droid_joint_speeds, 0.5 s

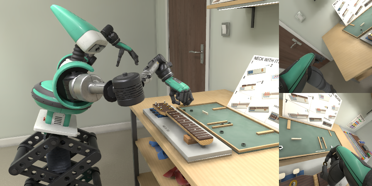R joints 116 62 -88 122 61 -103 96, 535 -262 85, 1 -1 -100, 73 -68 1, 5, tips 18 32 107, 18 59 108, 6 45 65, -10 42 57, -22 42 52. L joints 111 75 -46 136 92 -104 58, 403 230 224, 0 0 -100, -100 0 0, 96, tips 15 12 123, 21 -106 124, 4 -106 125, -13 -107 122, -28 -104 102. Torso joints 114. Base. Camera 88 -1277 432, 24 94 -25, 97 -26 -5

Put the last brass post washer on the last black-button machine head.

[0.26, -0.62, -0.20, 0.15, 0.32, -0.11, 0.60, 1.00, 0.000, 0.000, 0.000, 0.000, 0.000, 0.000, 0.000, 0.000, 0.000, 0.000, 0.000, 0.000, 0.000, 0.000, 0.000, 0.00, 0.00, 0.00, 0.00, 0.00, 0.00, 0.00, 0.00, 0.000, 0.000, 0.000, 0.000, 0.000, 0.000, 0.000, 0.000, 0.000, 0.000, 0.000, 0.000, 0.000, 0.000, 0.000, 0.000, 0.000, 0.000, 0.000]
